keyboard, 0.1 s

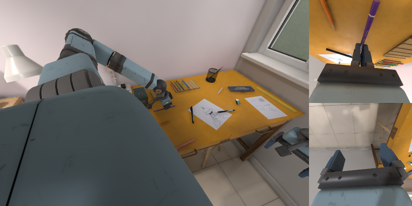R 446 419 190, 0 100 0, -43 0 90, 94. L 79 545 569, 30 95 11, -34 0 94, 6. Camera 602, 0 67 74, 100 0 0

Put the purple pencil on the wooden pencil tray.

L> r1 w15 q6 x6
